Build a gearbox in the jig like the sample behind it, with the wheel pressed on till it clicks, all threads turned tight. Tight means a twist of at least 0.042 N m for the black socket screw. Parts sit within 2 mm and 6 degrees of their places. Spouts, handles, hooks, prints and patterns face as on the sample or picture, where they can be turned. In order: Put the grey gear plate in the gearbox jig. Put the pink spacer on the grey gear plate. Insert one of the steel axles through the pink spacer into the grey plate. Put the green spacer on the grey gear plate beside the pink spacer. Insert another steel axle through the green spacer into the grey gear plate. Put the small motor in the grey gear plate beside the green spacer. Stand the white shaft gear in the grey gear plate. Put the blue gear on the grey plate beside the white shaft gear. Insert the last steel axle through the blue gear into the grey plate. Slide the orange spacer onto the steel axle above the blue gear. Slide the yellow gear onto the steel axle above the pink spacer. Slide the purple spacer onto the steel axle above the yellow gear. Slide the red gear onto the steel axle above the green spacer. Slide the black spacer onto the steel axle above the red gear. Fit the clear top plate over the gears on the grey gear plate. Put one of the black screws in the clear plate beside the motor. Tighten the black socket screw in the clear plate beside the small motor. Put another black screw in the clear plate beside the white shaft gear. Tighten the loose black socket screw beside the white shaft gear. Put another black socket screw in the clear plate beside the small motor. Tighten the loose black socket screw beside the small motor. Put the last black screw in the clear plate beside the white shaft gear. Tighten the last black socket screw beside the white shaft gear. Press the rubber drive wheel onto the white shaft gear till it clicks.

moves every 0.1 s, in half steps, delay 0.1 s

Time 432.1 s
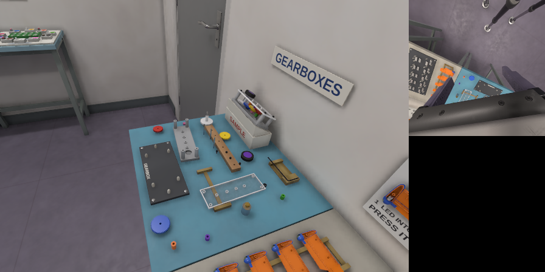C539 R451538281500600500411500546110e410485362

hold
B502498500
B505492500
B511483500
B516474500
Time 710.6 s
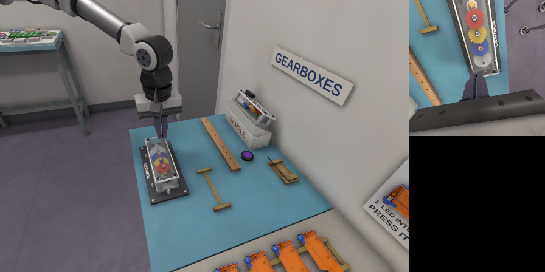C539 R479597370500600500402500482005e399507399

R500500500500608500500
R500500500500606500500
R499500501501606499500
R500500500501606499500
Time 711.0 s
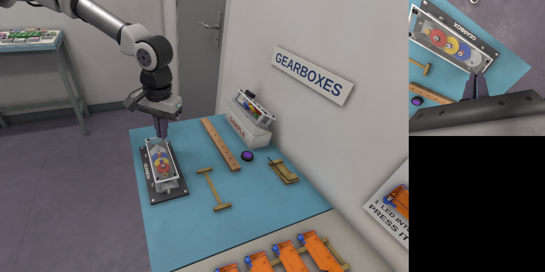C539 R479597370500600500416500553005e398509400

R500500500500606500500
R500500500501608501500
R500500500500608500500
R500500500500606500500
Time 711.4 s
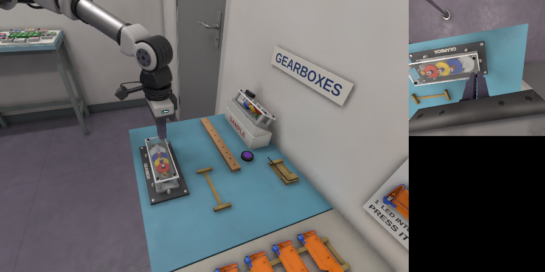C539 R479597370500600500475500597005e398510400

R500500500500600500500
R500500500500566500500
hold
hold
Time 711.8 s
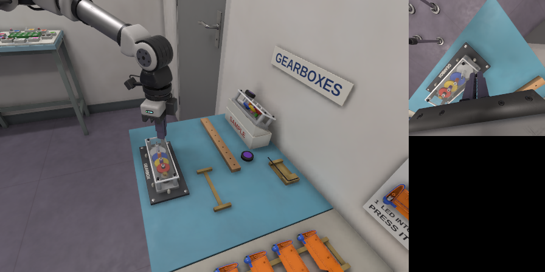C539 R479597370500600500522500598005e398510400

hold
R500500500500500500510
hold
hold
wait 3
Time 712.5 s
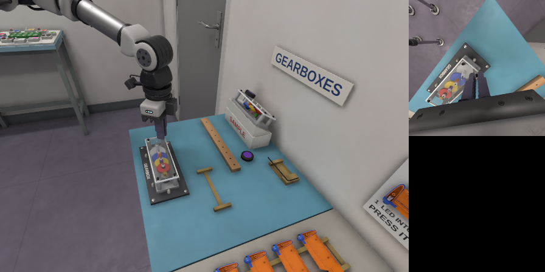C539 R479597370500600500522500598015e398510400

hold
R500502500
R500504500500476500500
R500502500500432500500
R500500500500396500500
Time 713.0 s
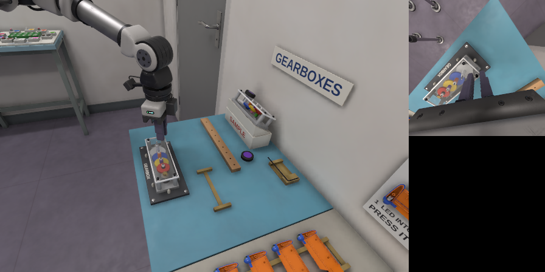C539 R479597370500600500502500600015e398510400

R500500500500384500500
R500500500500382500500
R500500500500382500500
R500500500500380500500
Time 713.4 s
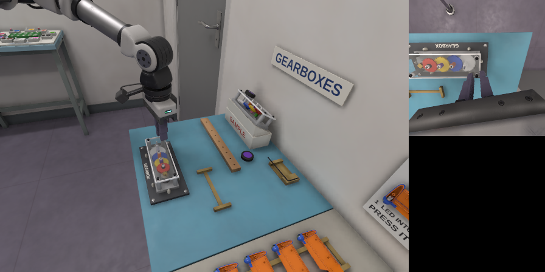C539 R479597370500600500428500570015e399509400

R500500500500380500500
R500500500500382500500
R500500500500382500500
R500500500500382500500
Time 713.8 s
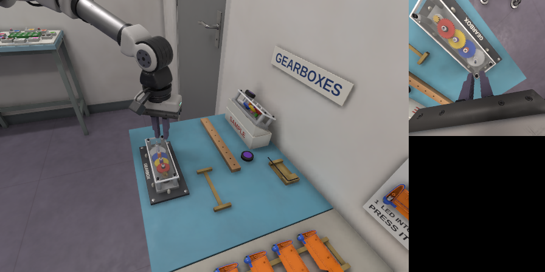C539 R479597370500600500400500494015e399508400

R500500500500382500500
R500500500500382500500
R500500500500380500500
R500500500500380500500
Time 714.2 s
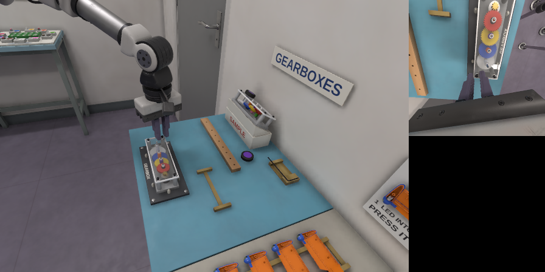C539 R479597370500600500437500422015e400506399

R500500500500382500500
R499500499500382500500
R500500500501382499500
R500500500501382499500
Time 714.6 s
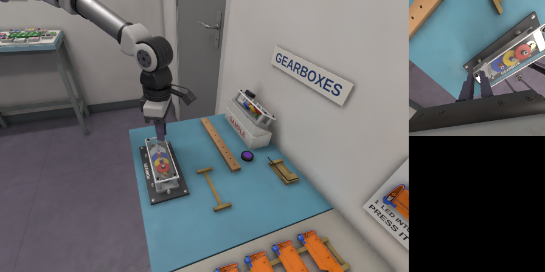C539 R479597370500600500515500401015e400504399

R500500500500382500500
R500500500500380500500
R500500500500380500500
R500500500500382500500
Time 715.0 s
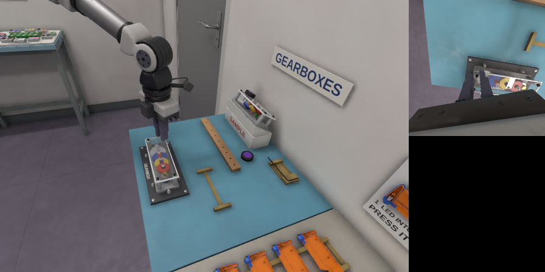C539 R479597370500600501583500445015e401502398

R500500500500382500500
R500500500500382500500
R500500500500382500500
R500500500500382500500
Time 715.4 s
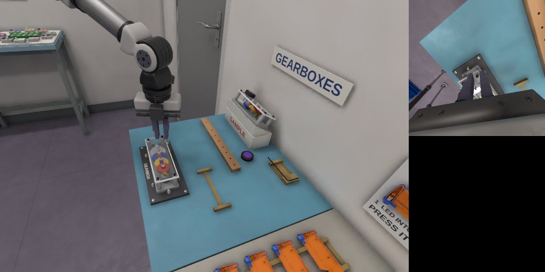C539 R479597370500600500597500524015e402499397

R500500500500380500500
R500500500500406500500
R500500500500450500500
R500500500
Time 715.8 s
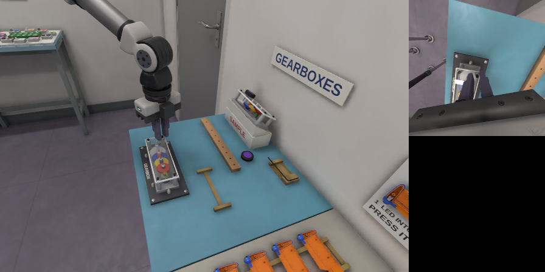C539 R479597370500600500565500576015e403496396

hold
R500500500500500500486
hold
hold
hold
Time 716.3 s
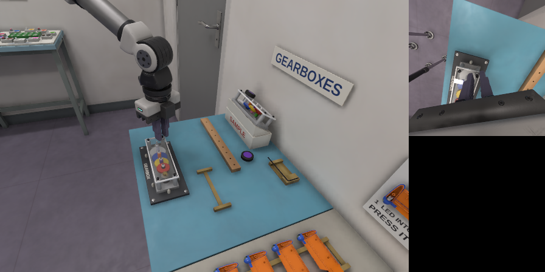C539 R479597370500600500564500577006e403496396

hold
hold
R500500500500526500500
R500500500500570500500
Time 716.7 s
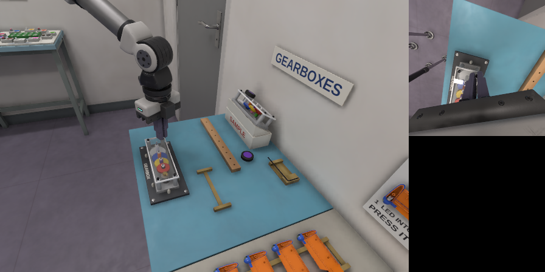C539 R479597370500600500568500573005e403497396

R500500500500604500500
R500500500500616500500
R500500500500618500500
R500500500500620500500
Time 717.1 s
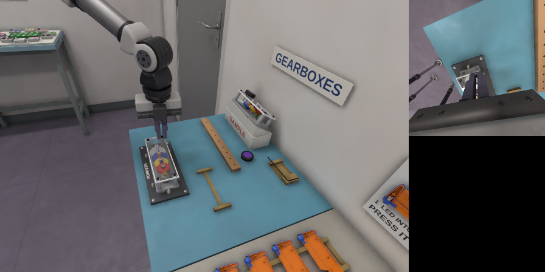C539 R479597370500600500600500506005e402500397

R500500500500602500500
R500500500500572500500
R500500500500550500500
R500500500500542500500
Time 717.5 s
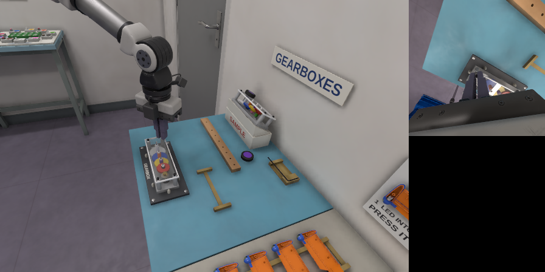C539 R479597370500600500587500451005e401502398

R500500500500538500500
R500500500500538500500
R500500500500556500500
R500500500500586500500
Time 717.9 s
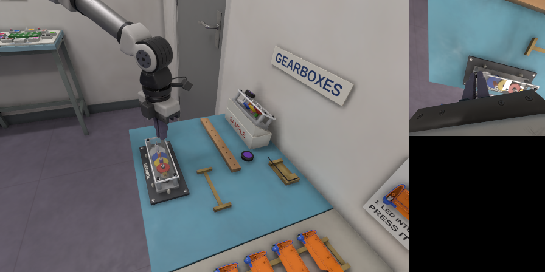C539 R479597370500600500568500427005e401502398

R500500500500608500500
R500500500500616500500
R500500500500618500500
R500500500500618500500
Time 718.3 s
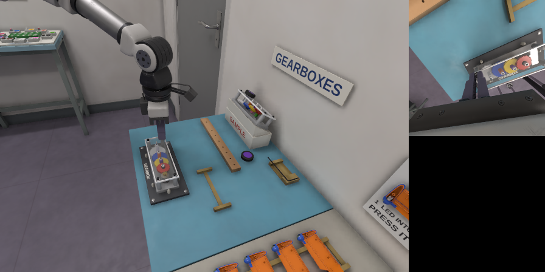C539 R479598370500600500497500400005e400505399

R500500500500618500500
R500500500500620500500
R500500500500620500500
R500500500500620500500
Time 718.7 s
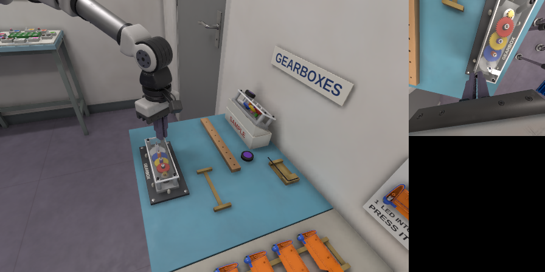C539 R479598370500600500424500435005e399507399

R500500500500618500500
R500500500500618500500
R500500500500618500500
R500500500500620500500
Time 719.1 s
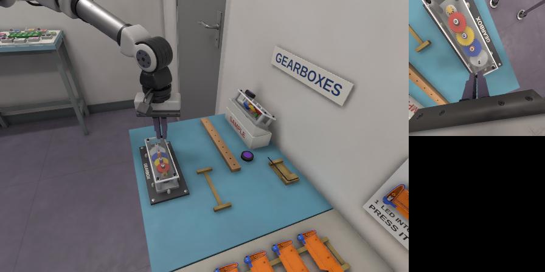C539 R479598370500600500401500513005e399508400

R500500500501620499500
R500500500501618499500
R500500500500618500500
R500500500500618500500
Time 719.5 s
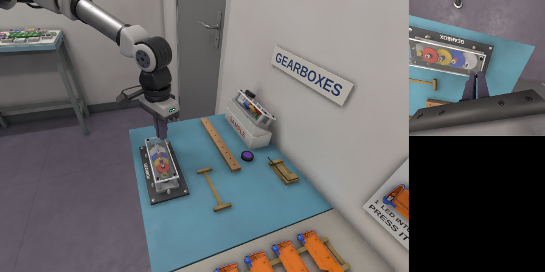C539 R478598370500600500442500582005e398509400

R500500500500602500500
R500500500500574500500
R500500500500550500500
R500500500500540500500
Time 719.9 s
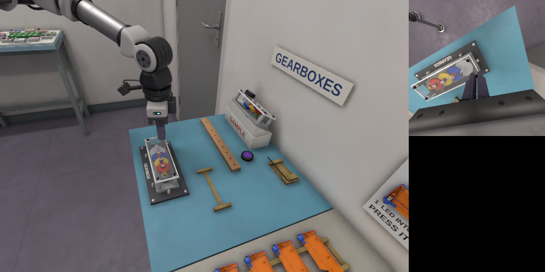C539 R478598370500600500495500600005e398510400

R500498500500538500500
R500498500500540500500
R501500499500532500510
R500500500
